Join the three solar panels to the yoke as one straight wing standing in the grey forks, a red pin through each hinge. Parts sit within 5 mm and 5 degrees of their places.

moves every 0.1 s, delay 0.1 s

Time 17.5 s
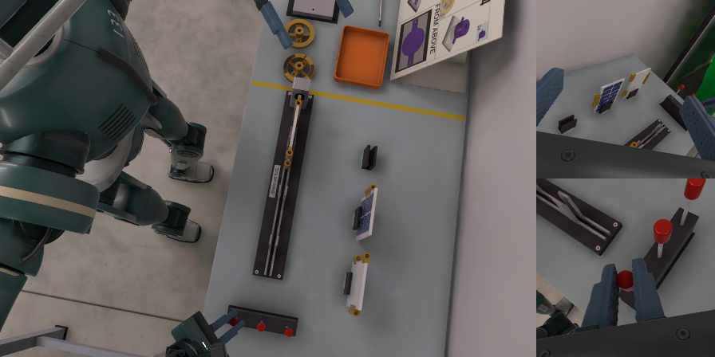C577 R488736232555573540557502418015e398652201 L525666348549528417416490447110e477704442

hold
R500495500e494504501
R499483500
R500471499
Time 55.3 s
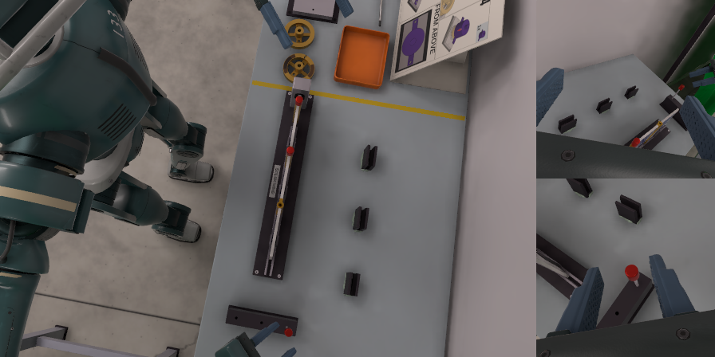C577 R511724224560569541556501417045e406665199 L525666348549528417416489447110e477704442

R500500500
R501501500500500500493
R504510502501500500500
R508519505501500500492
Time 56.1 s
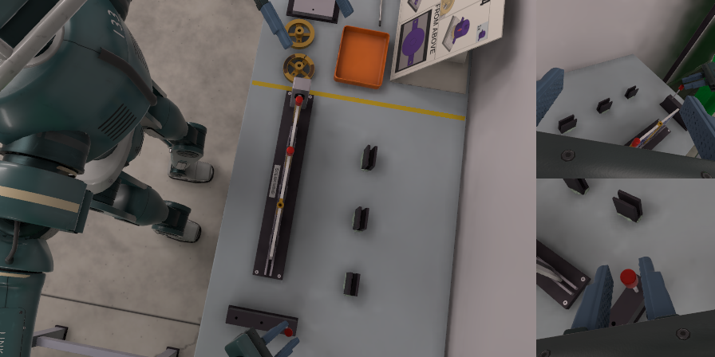C577 R515732226560568542556502417025e412668198 L526666348549528417416489447110e477704442

R502508501
hold
hold
R500500500500500499475
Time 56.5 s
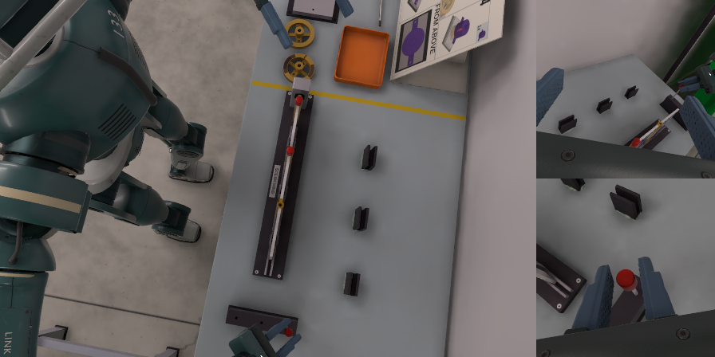C577 R515736227560568542556502417025e414669198 L526666348549528417416490447110e477704442

hold
hold
hold
hold
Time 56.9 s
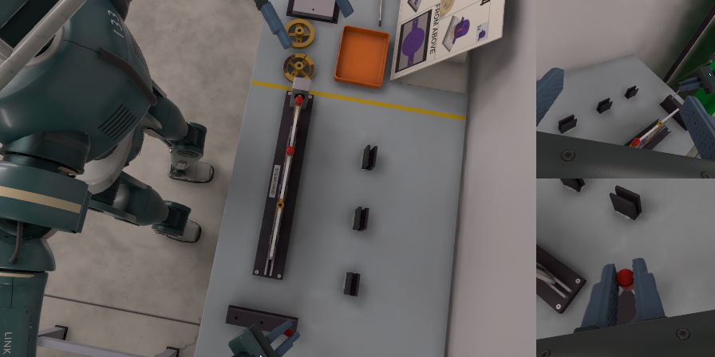C577 R515736227560568542556502417015e414669198 L526666348549528417416490447110e477704442

hold
R500486500
R500473499
R500465499
R500463499
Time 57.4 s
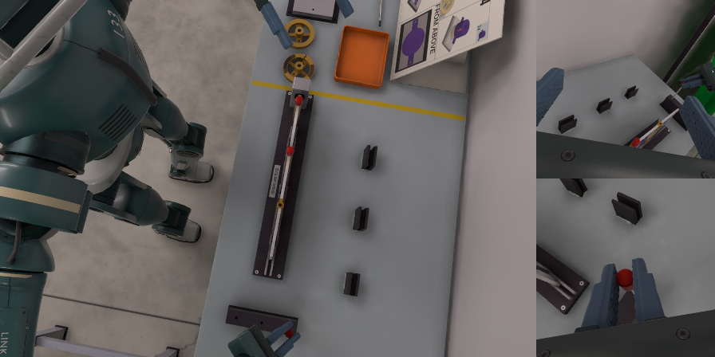C577 R515731227560568542556502417015e412668198 L526666348549528417416489447110e477704442

R500459499
R500456501
R498453508
R494454516
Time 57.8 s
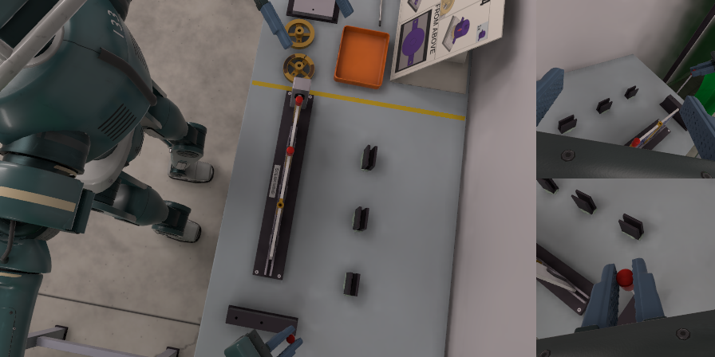C577 R515711227560568542556502417015e407665198 L526666348549528417416490447110e477704442

R489463529
R486474540499499501500
R488483546
R492489550
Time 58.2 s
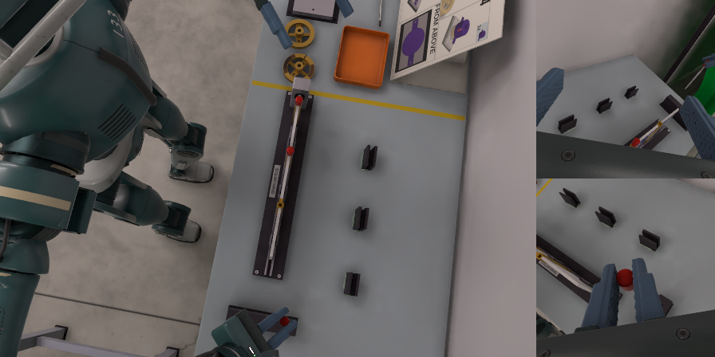C577 R511698238560569541556501417015e405664199 L525666348549528417416490447110e477704442

R497494552
R502497552e530497498 Le500500500
R507500551
R509501551
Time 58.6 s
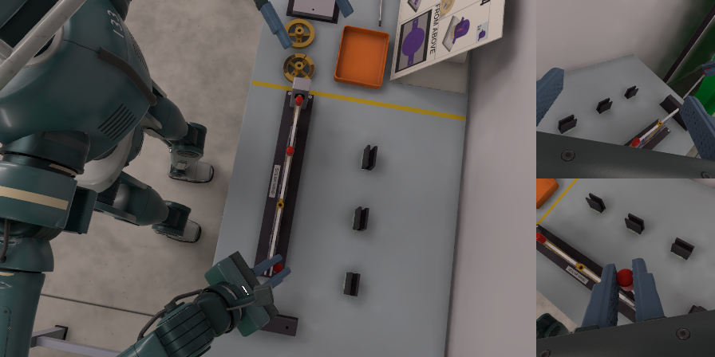C577 R510694262560569541556501417015e418663198 L525666348549528417416490447110e477704442

R508504545
R506502537
R505502528
R503501520
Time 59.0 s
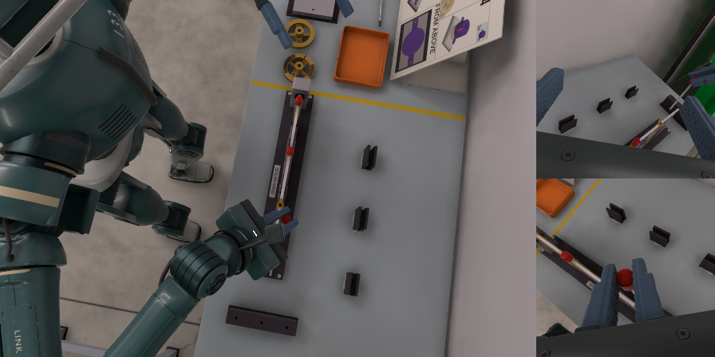C577 R514695280559569541556501417015e434662200 L526666348549528417416490447110e477704442

R502501511
hold
R500500500
hold
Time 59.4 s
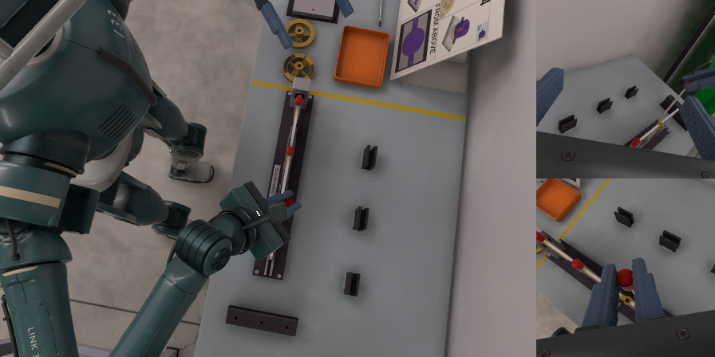C577 R515696284559569541556501417015e438662201 L526666348549528417416490447110e477704442

R499500501
R497502504
R495503508
R495504510
R495505509
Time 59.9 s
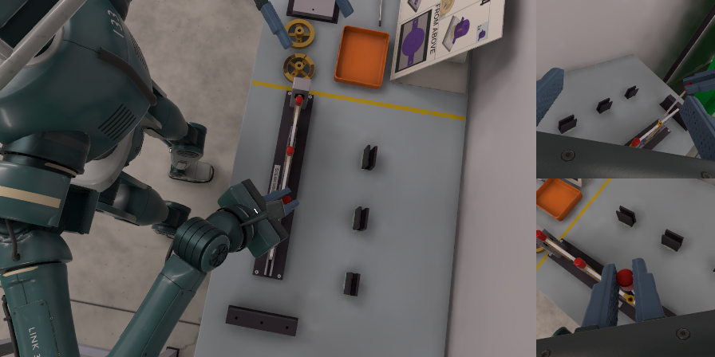C577 R513696286560569541556501417015e439662201 L525666348549528417416490447110e477704442

R497506505
R499507502
R500507501e501499501
R500506500
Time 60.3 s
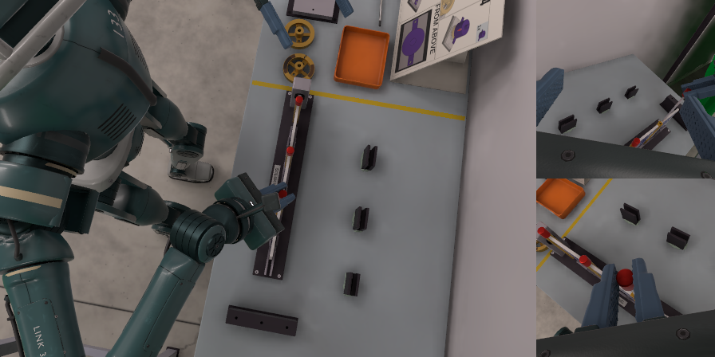C577 R512699289559569541556501417015e440663202 L525666348549528417416489447110e477704442

R500506500
R499506500
R500504499
R500502499
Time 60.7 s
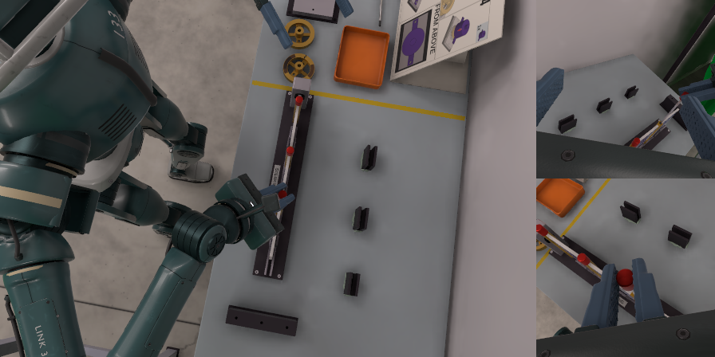C577 R512702289560569542556501417015e440664202 L525666348549528417416489447110e478705442

hold
hold
R500512500
R500524500
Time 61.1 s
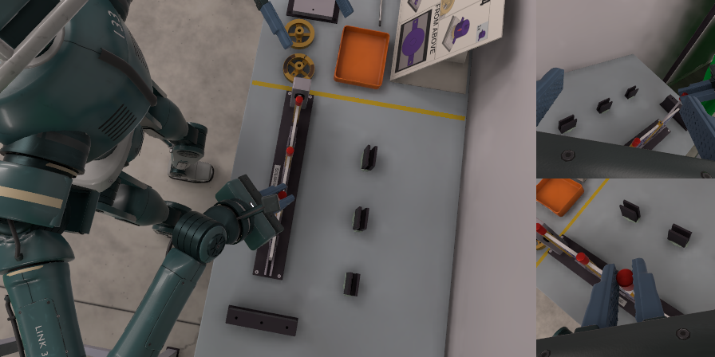C577 R512702289559569541556501417015e440664202 L526666348549528417416489447110e478705442

R500530500
R500530500
R499530500
R499529500
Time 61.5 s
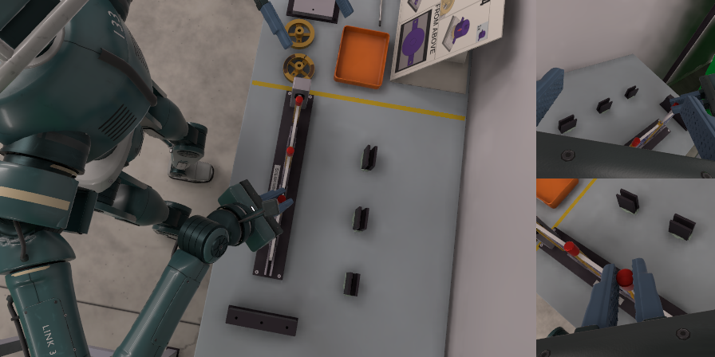C577 R512713289559569542556501417015e440669202 L526666348549528417416489447110e478705442

R499528500e502509502
R500526500
R500521499
R499515500
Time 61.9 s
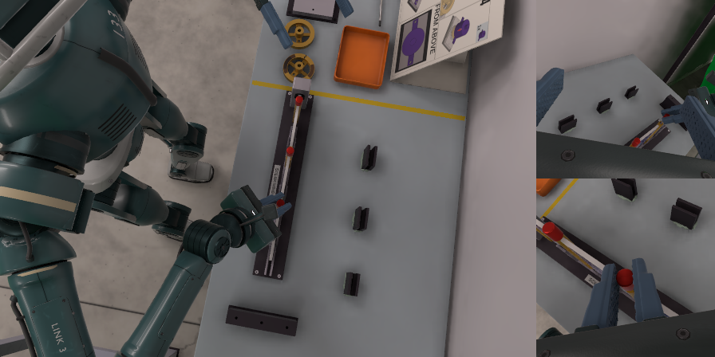C577 R512727289559569542556501417015e441675203 L526666348549528417416490447110e477704442

R499508500
hold
hold
hold
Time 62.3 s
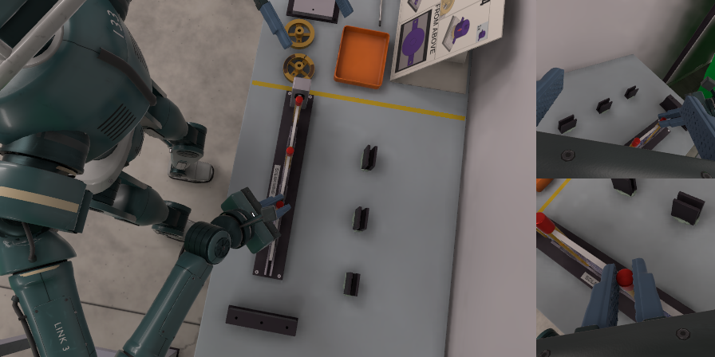C577 R511729289560568542556501417015e441676203 L525666348549528417416490447110e477704442

R500502499499500501524
R501501499
R501500500
R500496500500500500510
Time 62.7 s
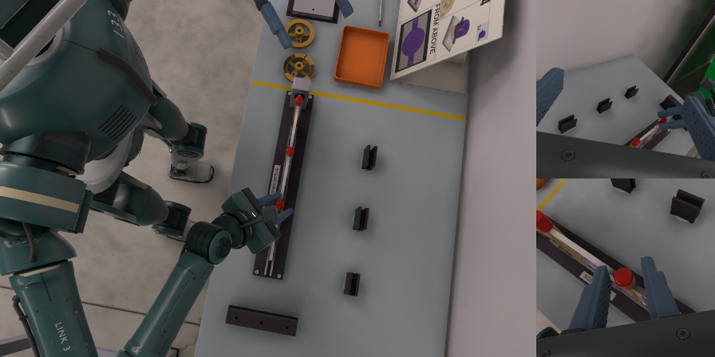C577 R512729289559569541556501417038e441676203 L526666348549528417416489447110e477704442

R496486498
R494473493500500499514
R493463485
R495460478501500499516
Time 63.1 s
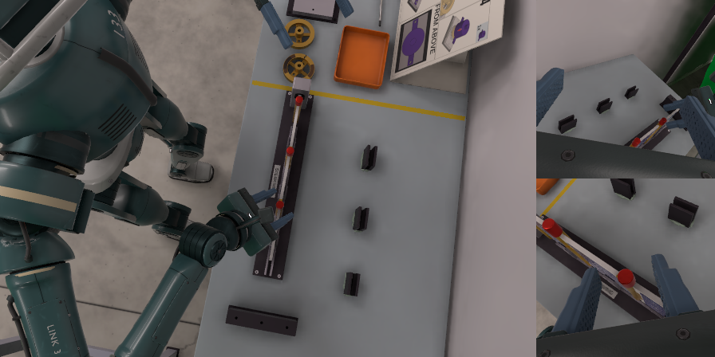C577 R510721287560569541556501417053e438673201 L526666348549528417416489447110e477704442

R497464475
R498470477500500500508
R499477482
R500484487
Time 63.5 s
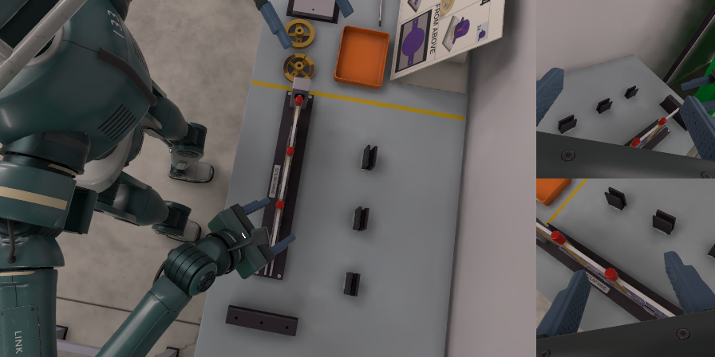C577 R508706276560568541556501417070e424665198 L525666348549528417416489447110e477704442

R500492493
R500498498
hold
hold
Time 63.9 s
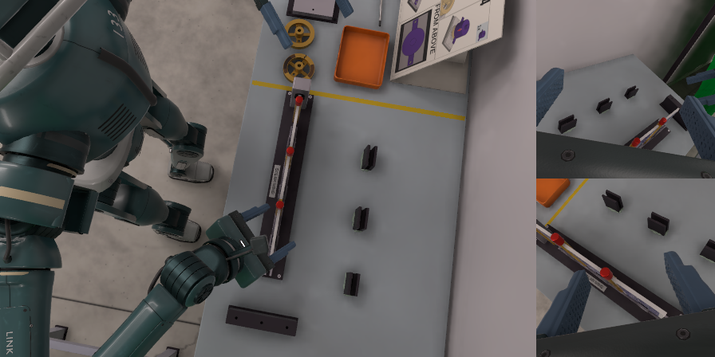C577 R508704274560568541556501417070e422665198 L526666348549528417416489447110e477704442

hold
hold
hold
hold
